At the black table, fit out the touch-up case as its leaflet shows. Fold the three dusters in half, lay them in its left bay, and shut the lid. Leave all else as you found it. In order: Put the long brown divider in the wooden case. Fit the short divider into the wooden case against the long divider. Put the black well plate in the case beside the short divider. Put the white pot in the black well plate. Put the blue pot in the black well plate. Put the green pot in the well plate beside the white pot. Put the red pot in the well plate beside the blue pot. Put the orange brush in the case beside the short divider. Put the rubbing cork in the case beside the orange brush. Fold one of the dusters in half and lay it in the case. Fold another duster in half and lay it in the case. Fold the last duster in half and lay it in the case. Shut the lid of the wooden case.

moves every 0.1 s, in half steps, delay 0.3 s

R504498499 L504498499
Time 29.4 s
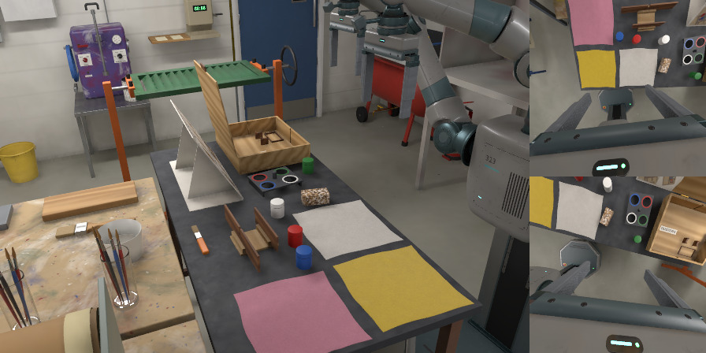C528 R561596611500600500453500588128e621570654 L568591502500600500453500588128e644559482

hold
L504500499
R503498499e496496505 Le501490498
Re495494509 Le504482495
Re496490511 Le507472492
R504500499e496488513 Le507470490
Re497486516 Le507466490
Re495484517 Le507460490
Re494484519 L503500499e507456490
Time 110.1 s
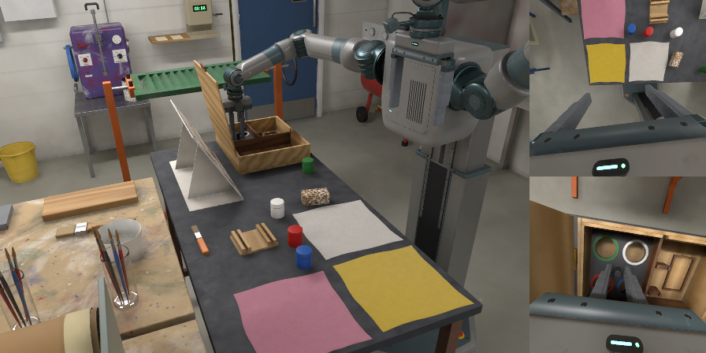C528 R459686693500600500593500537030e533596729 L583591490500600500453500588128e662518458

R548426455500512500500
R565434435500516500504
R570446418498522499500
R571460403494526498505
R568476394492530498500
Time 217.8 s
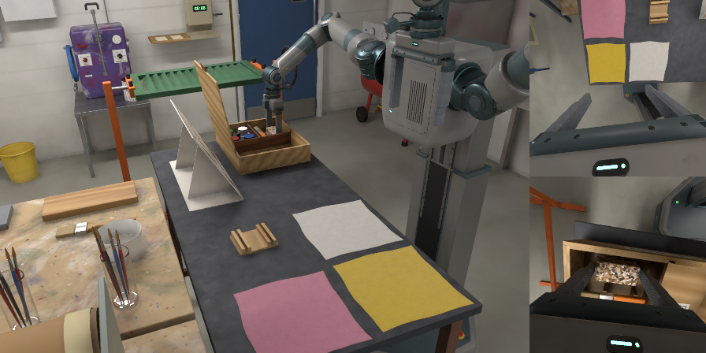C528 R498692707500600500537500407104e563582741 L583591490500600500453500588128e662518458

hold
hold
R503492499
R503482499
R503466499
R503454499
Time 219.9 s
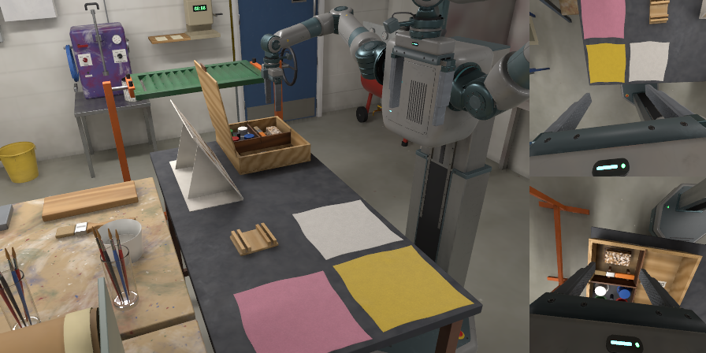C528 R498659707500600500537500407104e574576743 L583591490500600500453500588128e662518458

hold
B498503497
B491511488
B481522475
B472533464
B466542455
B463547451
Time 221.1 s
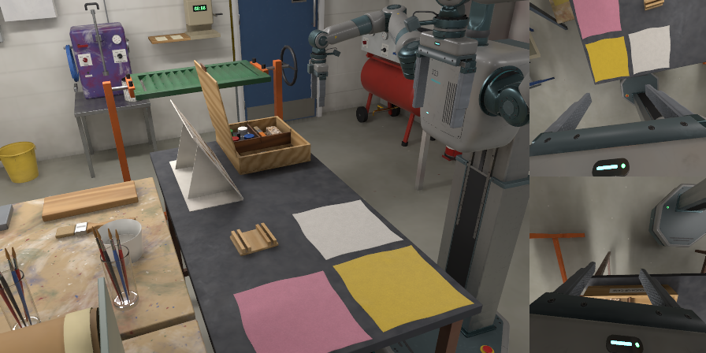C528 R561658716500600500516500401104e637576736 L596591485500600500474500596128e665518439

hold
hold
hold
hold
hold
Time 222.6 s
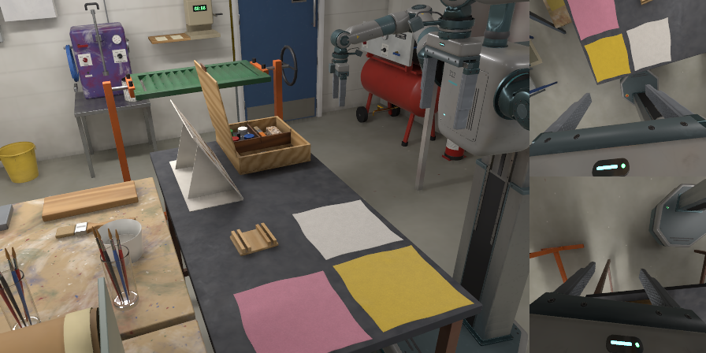C528 R571659717500600500512500401104e653576732 L597591485500600500477500597128e665518435

R486498458500478500496 L485518508500498500497e466516487
R483498440500470500500 L478524510e457518488
R479498428500462500496 L475530513500498500497e448522485
R477498421500458500500 L472532514e442524486
R474500418500456500500 L470534516502498501497e440528485
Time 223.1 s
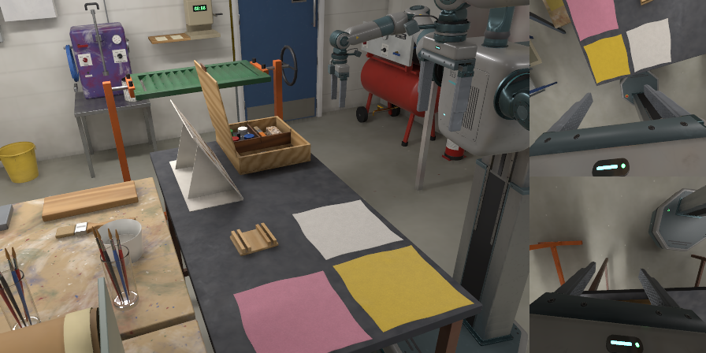C528 R568659711500600500524500403100e649578732 L594594486500600500477500597122e659520433

R474500418500456500500 L468534515e439530487
R476500419500456500495 L468536515501498503496e439532487
R476498417499456502500 L470534516e440532489
R476498417499456502500 L470534516499498502497e440532491
R476498417500456500500 L470534516
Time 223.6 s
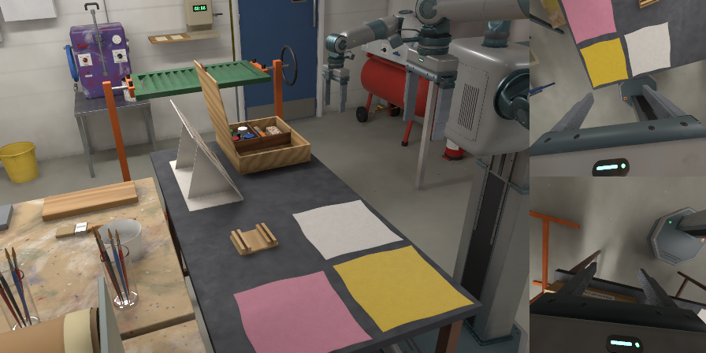C528 R562659692500600501556500417093e637582733 L586602490500600500475500597112e647526430

R476500417500456500496 L470536516502498501497
R478500417498456499500 L469536517502498501500
R481502416498456499500 L467536517502498501497
R483500417500456500500 L469534517
R485502415500456500496 L469534517500498500496
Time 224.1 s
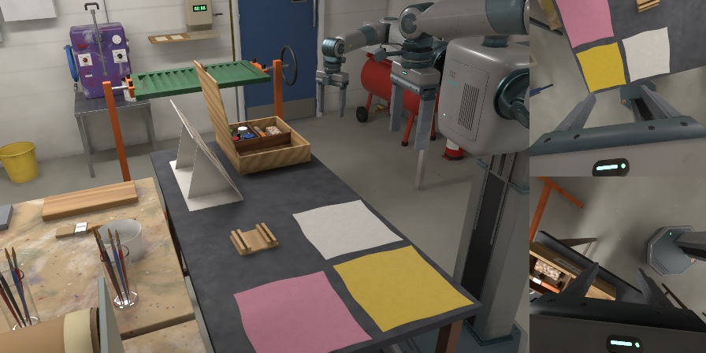C528 R557659676500600501578500437089e621589732 L580610494500600500474500597106e635531430

R487502416500456500500 L468534515e458502520
R488504414500456500497 L468536515499498502497e458502520
R490504413500456500500 L469536517501498503500e460504521
R492504413500456500500 L469536517501498503496
R495504412498456499500 L469536517
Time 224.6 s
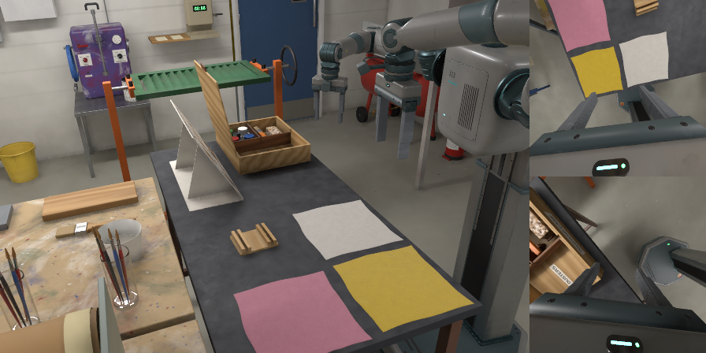C528 R553660658500600501594500466082e602597727 L572617497501600500473501596096e626531434

R496504413498456499495 L467536517500498500497
R498506413500456500500e417530450 L467536517500498500500
R498506413499456502500 L467538517500498500496
R501508412499458502500 L467538517501498503500
R503508411500458500496 L469538517501498503497
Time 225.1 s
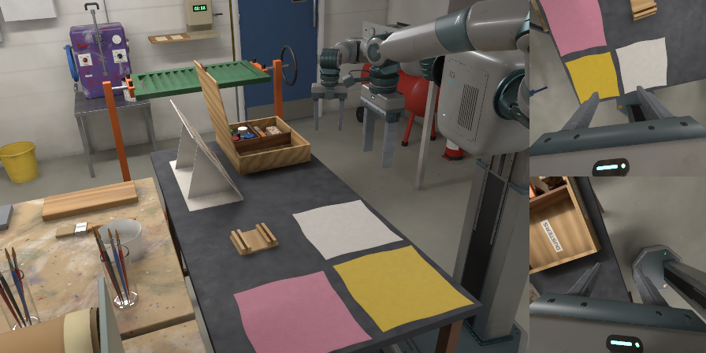C528 R552662640500600500600500498077e584605717 L565625501501600500471500596089e616533439

R505508411500456500500 L469536517
R507508412500456500500 L467536517500498500496e458516526
R509508413500456500500e428524424 L469538517500498500500e457516528
R511508413500456500495 L469538519500498500496
R510508415500456500500 L471538520
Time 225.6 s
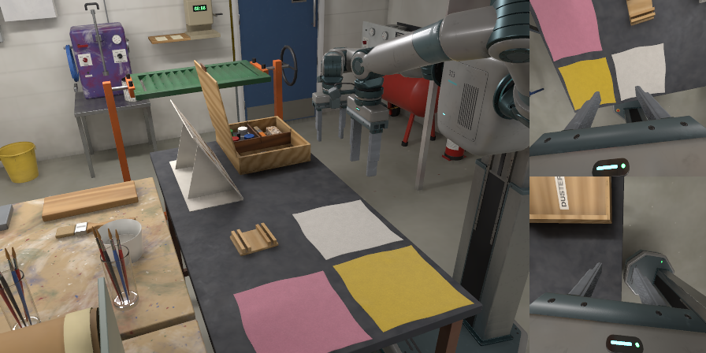C528 R552664621500600500595500530073e567611703 L557634505500600500470500595078e607536443

R514510416500456500500e441512422 L471540518501498503497
R516510417500456500500e445510423 L472540516
R518510418498456499496e450504421 L474540517499496502500
R520512418498456499500e452492422 L473538519
R521512421500456500500e453490424 L473540519500498500496
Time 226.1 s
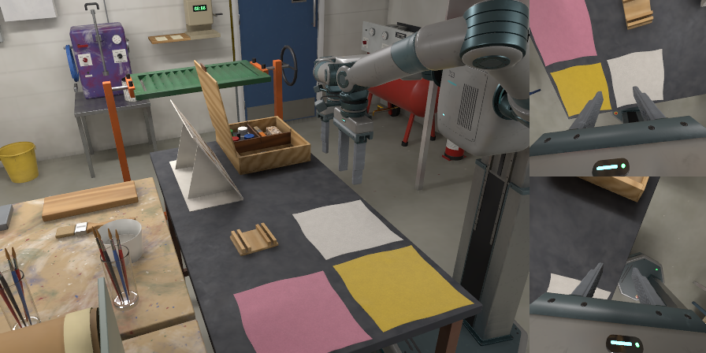C528 R554666603500600501581500559068e553615686 L550642509500600500469500595071e599540448

R522512423500456500500e457494417 L476540517
R526512424500456500500e463508419 L476542517
R529514423498456499500e469516419 L478542516
R530514426498456499497e473516420 L477542518499498502496
R530514426498456499500 L477542518
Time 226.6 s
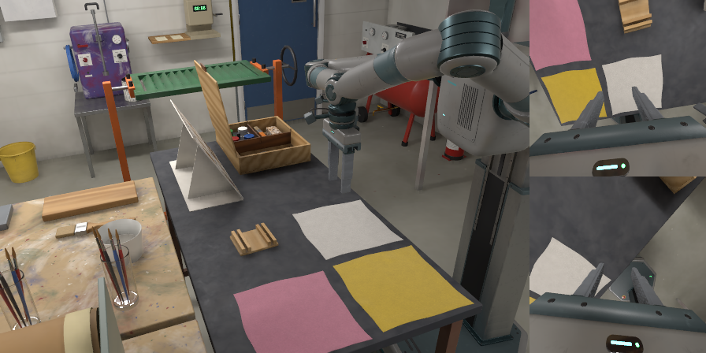C528 R558670585500600501554499584064e544614668 L543652514501600500467500595067e591545453

R531514428500456500500 L477542518
R535516429499456502500 L480542517
R537516430499456502497 L482544517502498501497
R537516430500456500500 L482542517e470546514
R537514430500456500500 L482544517
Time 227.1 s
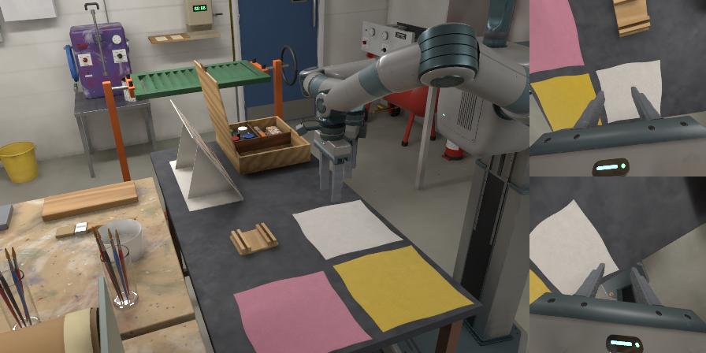C528 R565673569500600501524500597058e538617650 L538662517500600500467500594060e584551458

R537514430498456499500 L480544517
R537516430498458499500 L480544517499500502496
R538516432498458499500 L479544519
R538516434500458500497 L482542517
R533514441500462500500 L484538516500498500500
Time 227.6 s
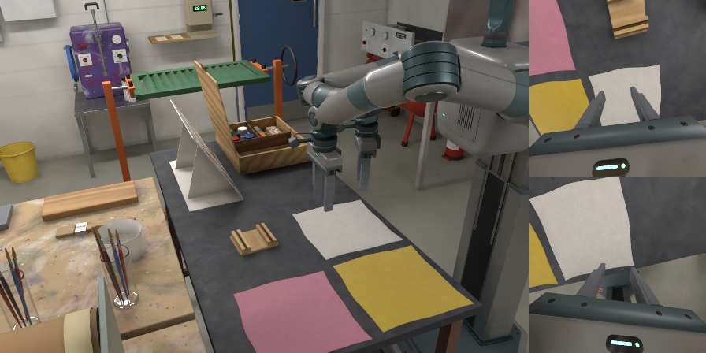C528 R572677554500600500492500600058e536620631 L534672521500600500466500594056e578560462

R527510448500468500500 L488530513
R520506462499476502500 L491522510
R514504477497484501500 L494514506
R508502488
R506500496
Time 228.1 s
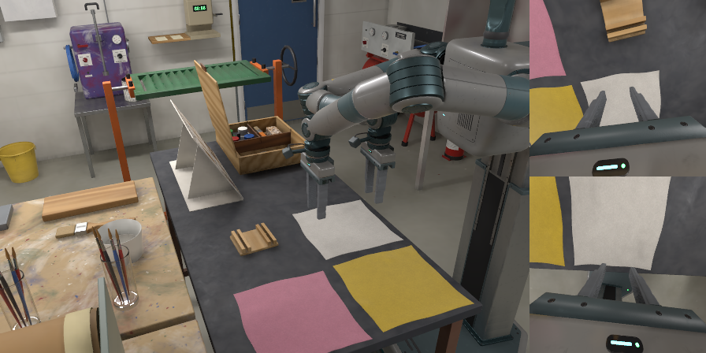C528 R578680544500600501469499595055e537621616 L530679523501600500465500594056e574566466

L501498503
R502498501500500500500
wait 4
R503498503 L504496501
R503498505
hold
hold
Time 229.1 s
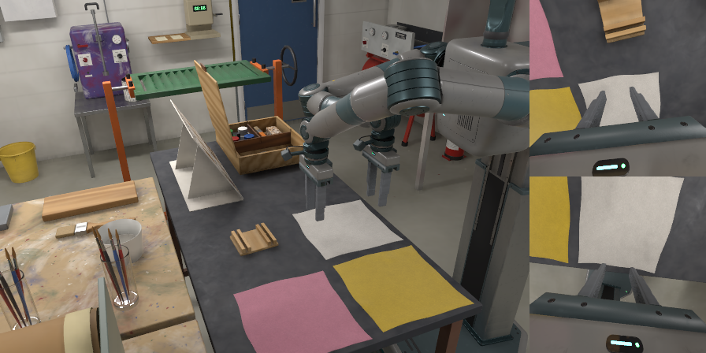C528 R579680542500600500465500594055e537622614 L530680524500600500465500594056e574567466

hold
R500506500 L501504503
R500514500 L501514503e495524496
R500530500 L499530502e492544491
R498544499 L498544499e490554493
R498556499 L496558499
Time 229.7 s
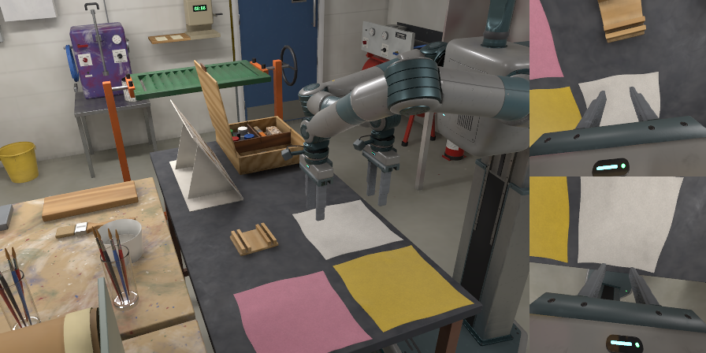C528 R579680542500600500465500594055e538622615 L530680524500600500465500594056e573567466

R498562499 L496562499
R497554501 L497556501
R499544502 L499544502
R499528502 L499528502
R500520500 L501518503
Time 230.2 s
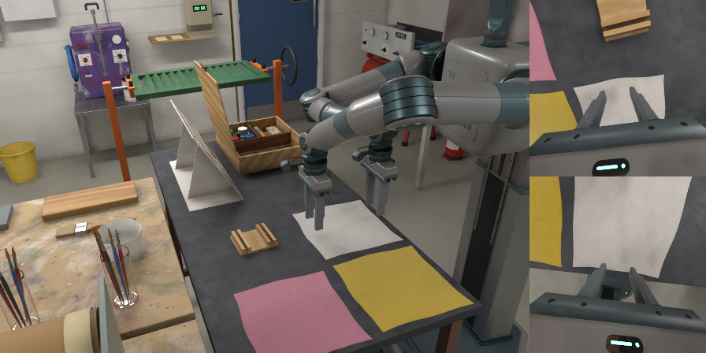C528 R578691542500600500465500594055e539629617 L529691524501600500465500594056e571578466

R501514498 L501512503
R502512501 L502512501
R502510501 L502510501
R502508501 L502508501
L502506501
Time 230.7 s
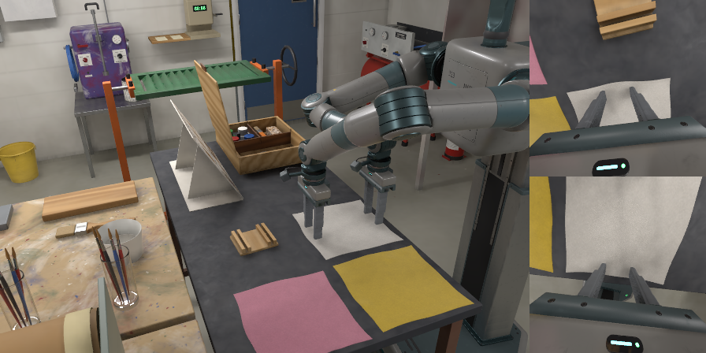C528 R577697542500600500465500594055e540632617 L529697524500600500465500594056e570581467

R502502501 L502502501
L502500501500500500497
hold
hold
hold
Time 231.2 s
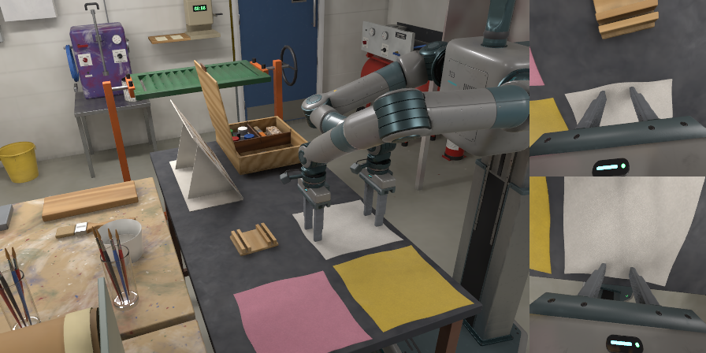C528 R577698542500600500465500594055e541632617 L529698524500600500465500594056e570582467

hold
L502502501
R502504501500500500493 L502502501500500500495
hold
L502502501500500500497
hold
R501504503500500500492 L502502501500500500495
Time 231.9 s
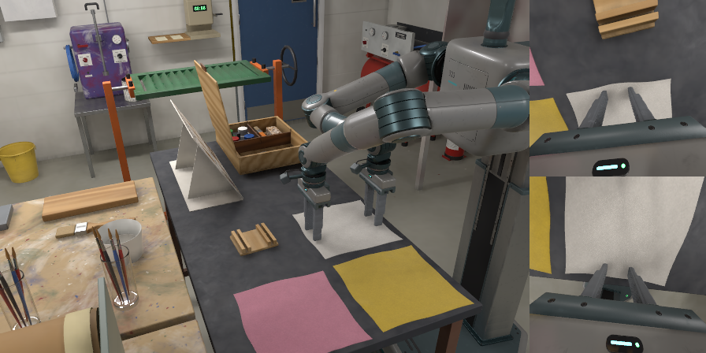C528 R578698542500600500465500594048e541632618 L529698524500600500465500594046e570583467

hold
R501504503500500500493 L502502501500500500492
hold
R502504501500500500492 L502502501500500500493
hold
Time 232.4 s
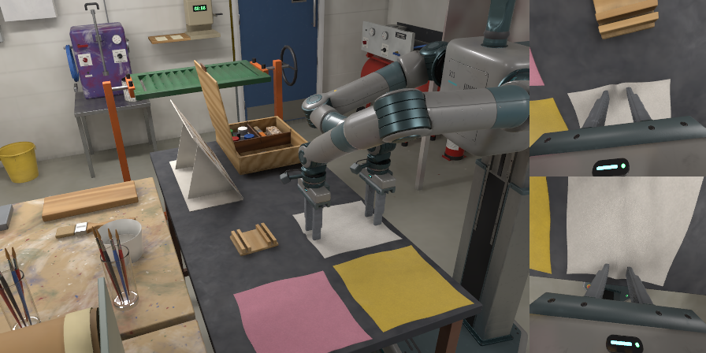C528 R577698542500600500465500594034e541632618 L529698524500600500465500594034e570583467

R502504501500500500493 L502502501500500500493
hold
R502504501500500500492 L502502501500500500493
hold
R501504503500500500494 L502502501500500500493
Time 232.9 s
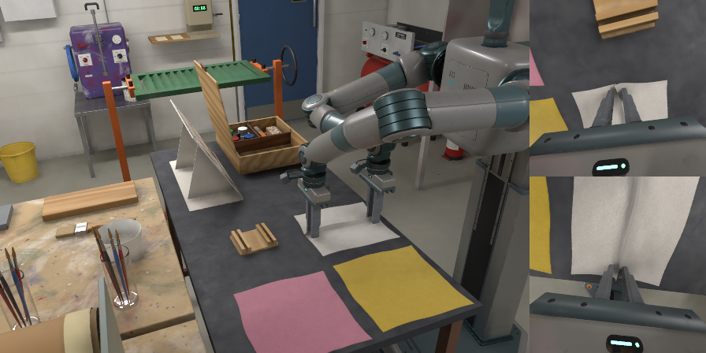C528 R577698542500600500465500594013e541632618 L529698524500600500465500594013e570582467

R501504503500500500494 L502502501500500500493
R501504503500500500495 L503502499500500500495
hold
hold
hold
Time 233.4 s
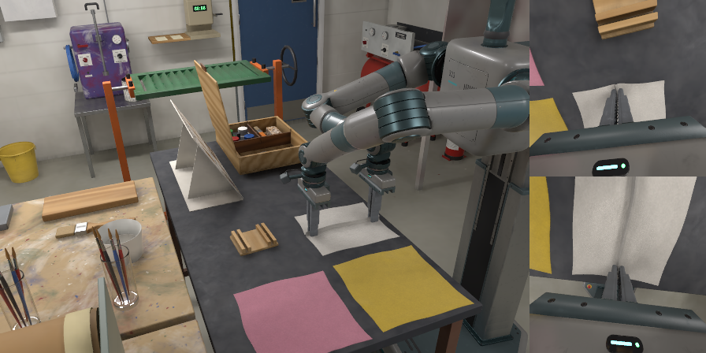C528 R577698542500600500465500594002e541632618 L529698524500600500465500594002e570582467

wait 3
R502496501 L503494499
R502486501 L503484499
R502470501 L503470499
R504456501 L504456501
R504450501 L504448501e508466496
R504448501 L502446501
R502448501 L502448501
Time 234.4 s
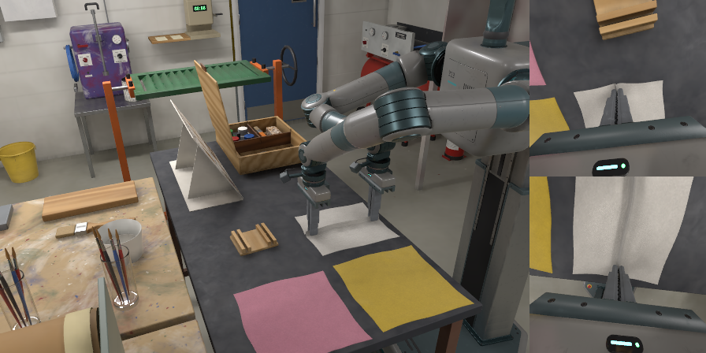C528 R577696542500600500465500594002e540630617 L529696524500600500465500594002e571580466

R502448501 L502448501
R502450501 L502450501
R502450501 L502448501
R502448501502500501500 L502448501
R502448501 L502448501
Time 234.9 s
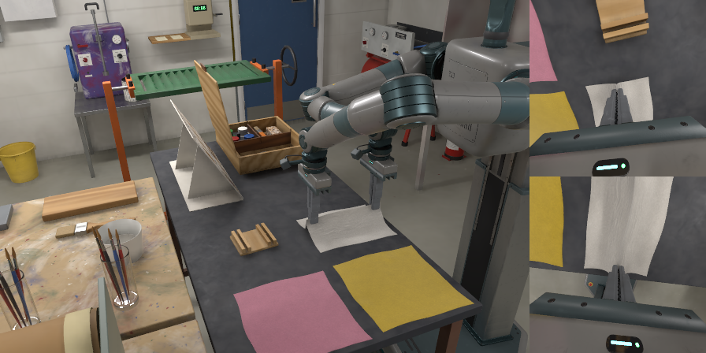C528 R578685542500600500465500594002e538624616 L529685524500600500465500594002e573572465

R502448501e489448494 L502448501
R502448501e486430498 L502448501
R501442503e487428500 L502440501e511466499
R503434503 L504434501
R503426503501498498500 L502426501500498500500
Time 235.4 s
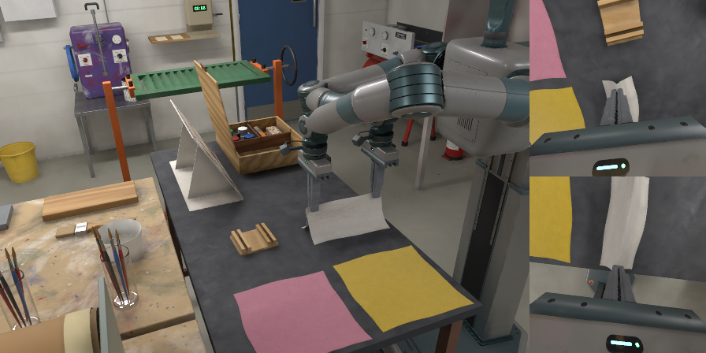C528 R577673542500600500465500594002e536614614 L529673524500600500465500594002e575566464

R503424503 L502424501
R501424503500498500500 L503424499
R502430501 L503428499500498500500
R502444501e497452501 L503444499
R502460501e499456504 L502460501e507480504
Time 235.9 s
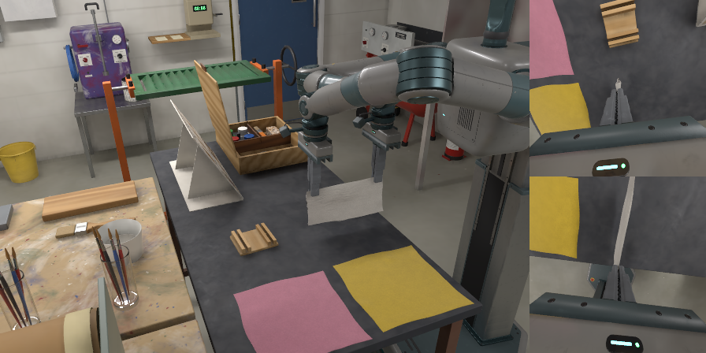C528 R577658542500600500464500593002e534601613 L529658524500600500464500593002e579558463

R501478503e498472506 L502478501
Re501488504
hold
hold
hold
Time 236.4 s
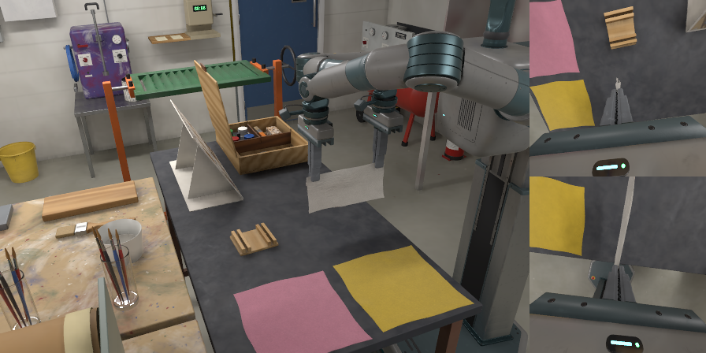C528 R577650542500600500464500593002e534593613 L529649523500600500464500593002e581552462

hold
hold
hold
hold
hold
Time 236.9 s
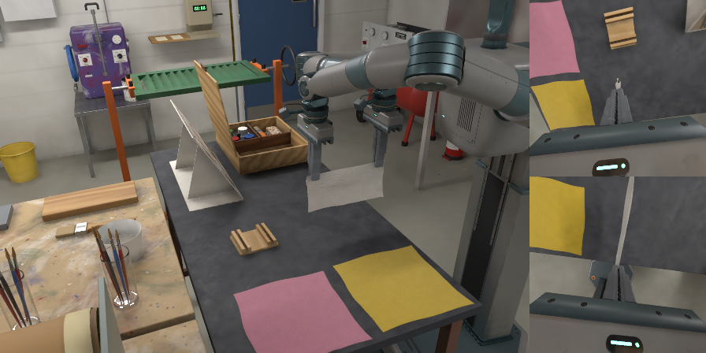C528 R577650542500600500464500593002e534593613 L529650523500600500464500593002e581553462

hold
hold
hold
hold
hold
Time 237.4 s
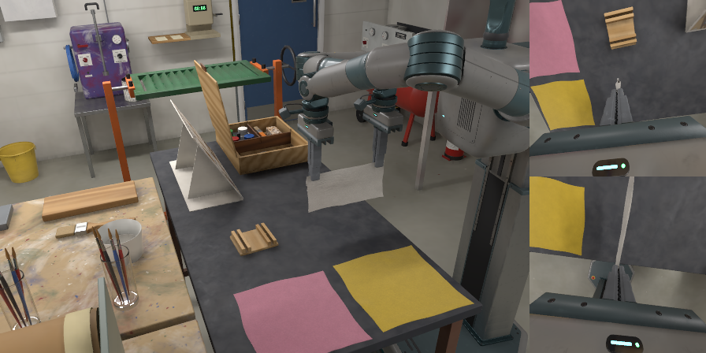C528 R577650542500600500464500593002e534593613 L529650523500600500464500593002e581553462

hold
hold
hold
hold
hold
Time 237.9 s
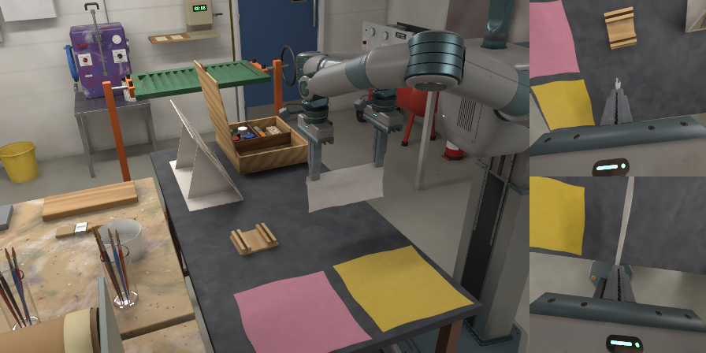C528 R577650542500600500464500593002e534593613 L529650523500600500464500593002e581553462

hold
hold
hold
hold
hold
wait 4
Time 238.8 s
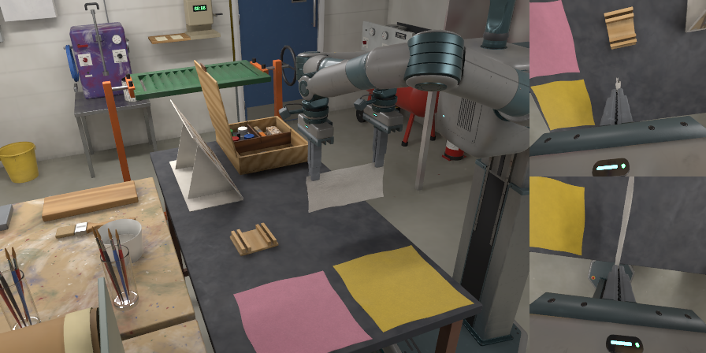C528 R577650542500600500464500593002e534593613 L529650523500600500464500593002e581553462

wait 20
B501496500
B503489500
B505481500
B506472500
B508464500
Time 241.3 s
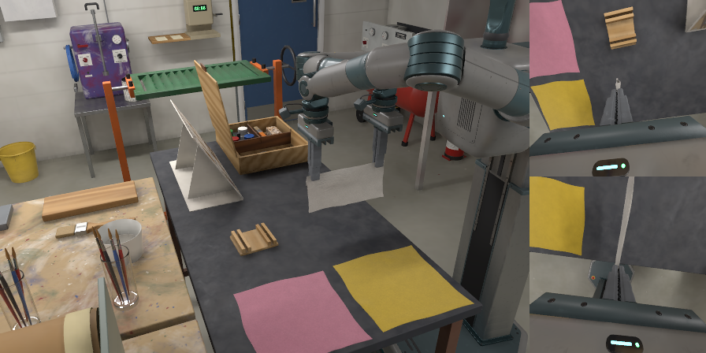C528 R577650543500600500464499593002e533593615 L529650524500600500464500593002e580553464

L502498507 B510456500
B512450500
B514444500
B515439500
B516435500
